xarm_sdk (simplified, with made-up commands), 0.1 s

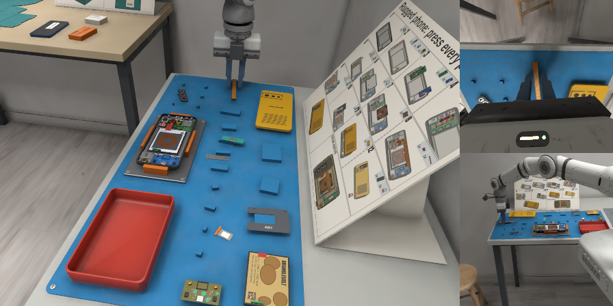R 668 431 22, 0 -1 -100, 98 -21 0, 18. Camera 502 -311 407, 17 75 -64, 98 -18 5
arm.set_servo_cartesian([668.1, 431.3, 22.4, 179.9, 0.5, 78.1])
arm.set_gripper_position(139)

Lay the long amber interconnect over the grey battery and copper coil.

arm.set_servo_cartesian([668.2, 431.4, 22.1, 179.9, 0.5, 78.1])
arm.set_gripper_position(125)
